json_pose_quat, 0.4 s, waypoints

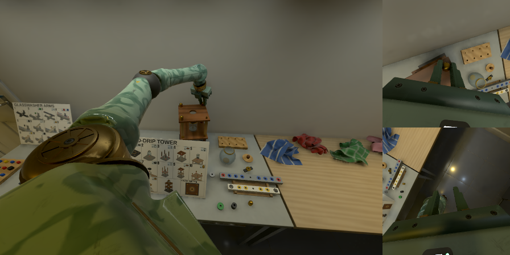R 335 -395 502, 38 0 -92, 0 -100 0, 34. L 582 567 309, 33 10 -94, 30 -95 0, 19. Base. Head 51 40. Camera 85 66 704, 48 59 -65, 78 -63 0
{"right": {"position": [0.335, -0.395, 0.502], "rotation": [0.000, 0.981, -0.002, 0.195], "gripper": 0.034}, "left": {"position": [0.582, 0.567, 0.309], "rotation": [0.024, -0.973, -0.149, -0.173], "gripper": 0.019}, "base": [0.000, 0.000, 0.000], "head": [0.893, 0.703]}

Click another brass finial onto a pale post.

{"right": {"position": [0.335, -0.396, 0.502]}, "left": {"position": [0.582, 0.567, 0.310], "gripper": 0.036}}
